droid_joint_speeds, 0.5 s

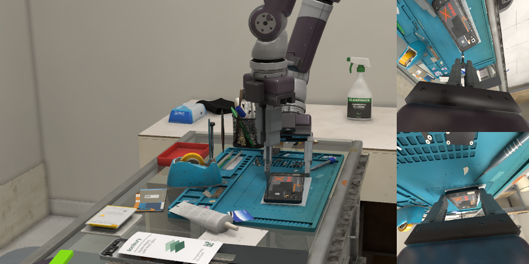R joints -20 43 57 61 76 37 -148, 402 74 25, -8 60 -80, -99 -14 0, 74. L joints 5 21 36 100 0 23 51, 408 220 137, 0 0 -100, -83 55 0, 14. Torso joints 919. Base. Camera 121 1414 486, 33 -91 -26, -94 -33 -3

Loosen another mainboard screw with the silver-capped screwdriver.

[0.00, 0.00, 0.00, 0.00, 0.00, 0.00, 0.00, 0.28, 0.03, 0.01, -0.01, -0.02, 0.00, 0.02, -0.01, 1.00, 0.000, 0.000, 0.000, 0.000]
